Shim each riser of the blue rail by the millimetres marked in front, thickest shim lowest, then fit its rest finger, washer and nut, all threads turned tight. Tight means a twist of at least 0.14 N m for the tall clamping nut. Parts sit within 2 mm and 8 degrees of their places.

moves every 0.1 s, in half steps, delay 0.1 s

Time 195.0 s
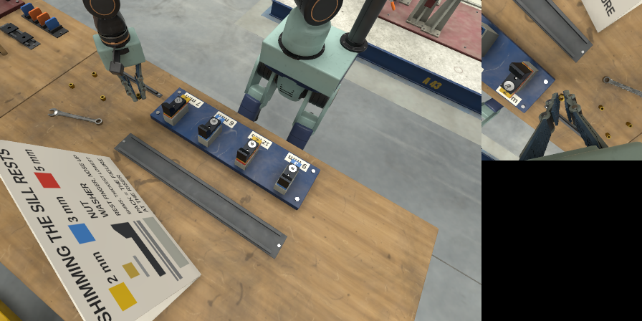C562 R438649381500600500415500447012e504527414

R561458495501432498500
R562464496501434498500
R566476498501434498500
R566490498501434498500
R558510496501444498500
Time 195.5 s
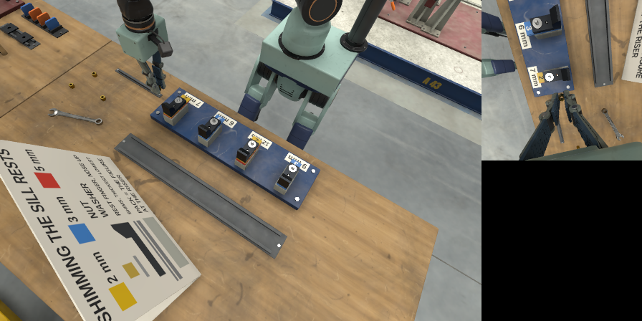C562 R455640381500600501463500407012e517519419

R547524496499454497500
R529528497499470497500
R513522499500486500500
R504512500500496500500
hold
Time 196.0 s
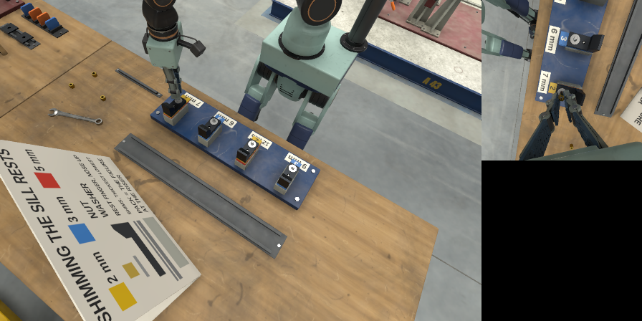C562 R464645380500600501493501400012e518518420

R500500500
hold
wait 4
R500502500
R500506500
R499508502
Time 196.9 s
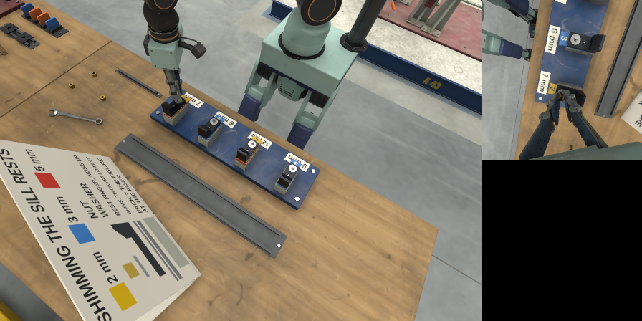C562 R464646380501600500493500400012e518518420

R499508502
R500508500
R501510498
R500510500
R500510500
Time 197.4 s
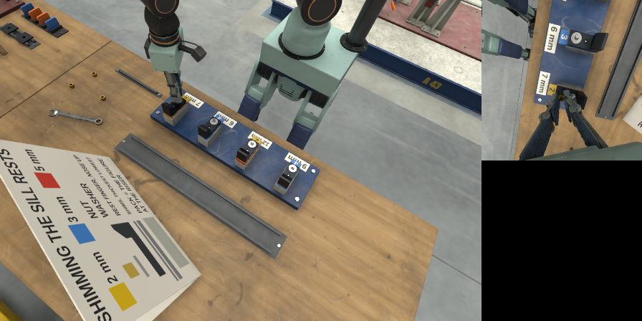C562 R464648380500600500493500400012e516519419

R500506500
hold
hold
R499502502500550500500
R499502502500600500500
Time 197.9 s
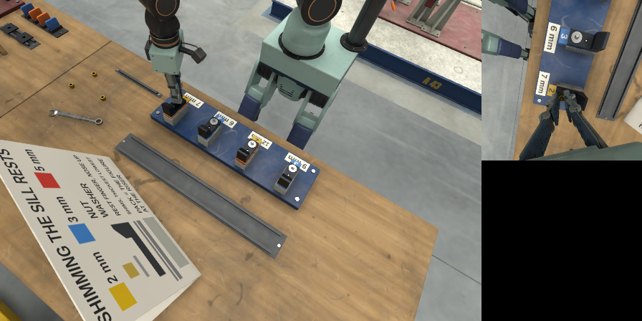C562 R464649380501600500479500402012e516519419

R500502500500618500500
R500502500500620500500
R500502500500620500500
R500502500500620500500
R500502500500620500500
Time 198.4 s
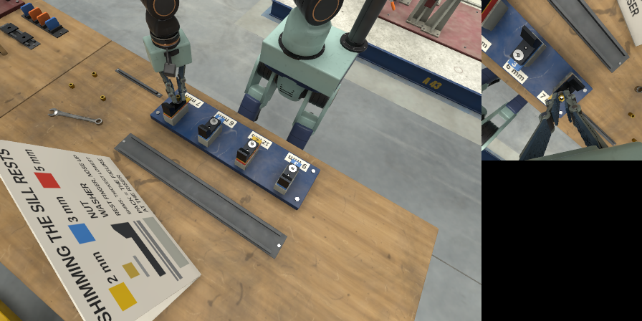C562 R464649380500600500403500476012e520519413

R499502502500622500500
R499502502500620500500
R499502502500620500500
R499502502500620500500
R499502502500620500500
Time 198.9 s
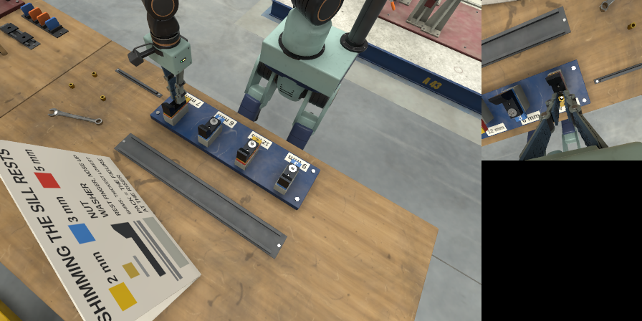C562 R464649380500600500437500577012e523518407

R499502502500620500500
R499502502500620500500
R499502502500620500500
R499502502500620500500
R499502502498620499500
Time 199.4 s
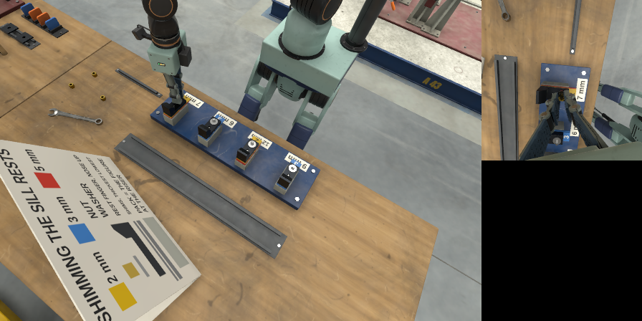C562 R464649380500600501552499586012e526519401

R499502502498620499500
R499502502500622500500
R499502502501620498500
R499502502501622498500
R499502502501620498500
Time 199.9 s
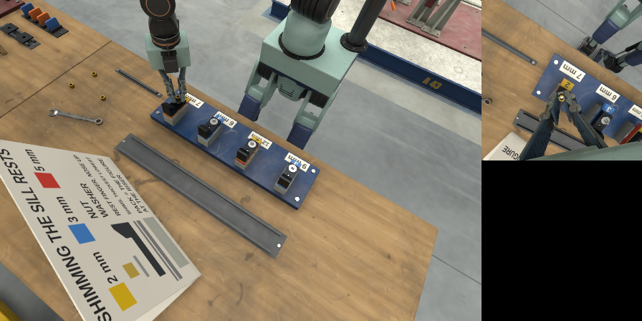C562 R464649380500600500600500501012e529520394

R499502502503620499500
R499502502503610499500
R499502502500570500500
R499502502500526500510
hold
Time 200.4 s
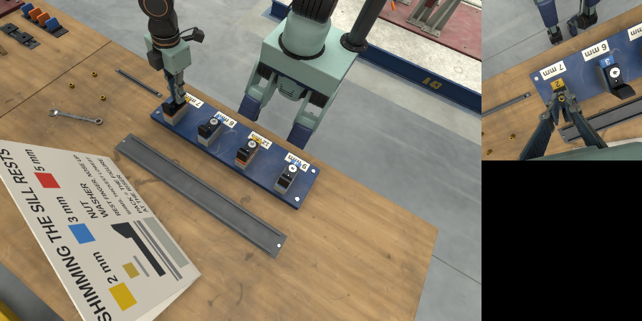C562 R464649380500600500573500431013e531522388

hold
R501500498
R501500498500492500500
R500500500500452500500
R500498500500408500500
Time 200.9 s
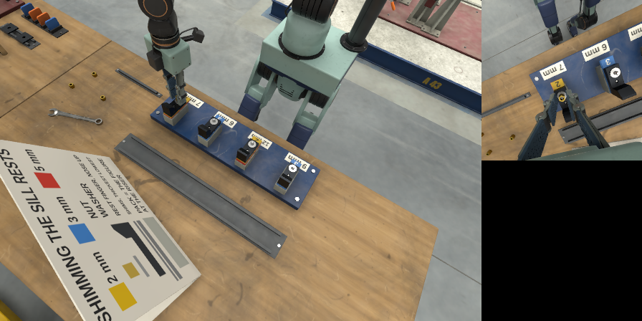C562 R464650380500600500582500443023e530522389

R500498500500388500500
R500498500499384502500
R500500500499382502500
R500498500500384500500
R500498500500384500500
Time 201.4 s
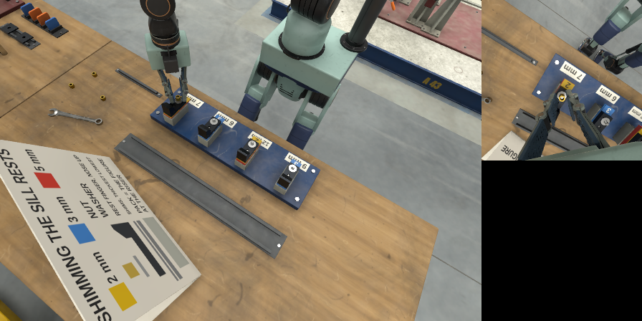C562 R464649380500600500589499545023e527520397

R500498500500384500500
R502500501500384500500
R500500500500384500500
R499500502500384500500
R499498502499382502500
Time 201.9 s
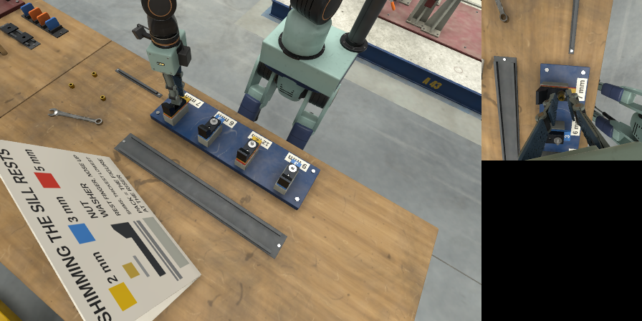C562 R464649380501600501501499600023e524519403

R500498500499382502500
R501498498500384500500
R500500500501386498500
R500500500500386500500
R500500500500384500500
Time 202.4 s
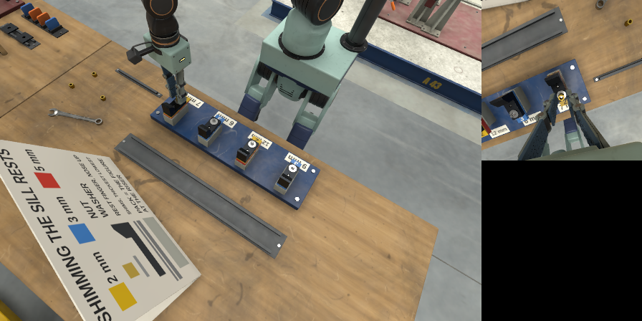C562 R464649380501600500412500547023e522518409

R500498500502384501500
R500500500500384500500
R500500500500382500500
R500500500500382500500e486502527
R500498500500386500500
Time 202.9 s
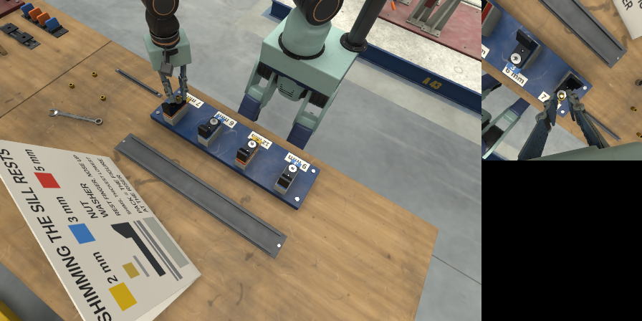C562 R464649380500600501418501443023e519519415

R499498502500386500500
R500500500500392500500
R500500500500432500500
R500500500500474500500
hold
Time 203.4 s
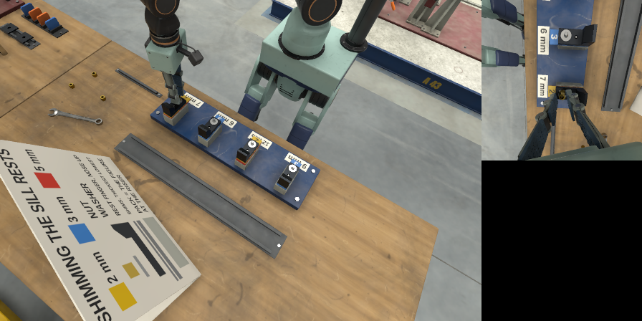C562 R464648380500600500478500402023e517519419

hold
R500500500500502500486
hold
hold
R500500500
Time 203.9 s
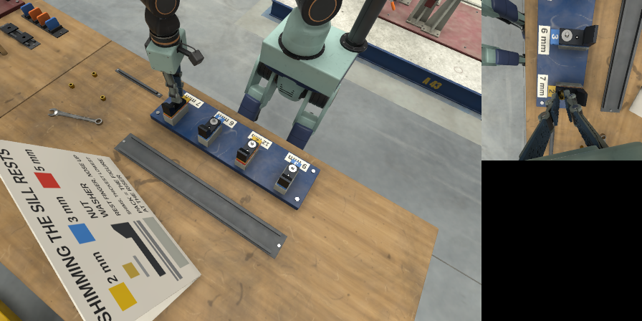C562 R464648380500600500477500403013e517519419

hold
hold
R502500501500508500500
R502500501500548500500
R502500501500592500500
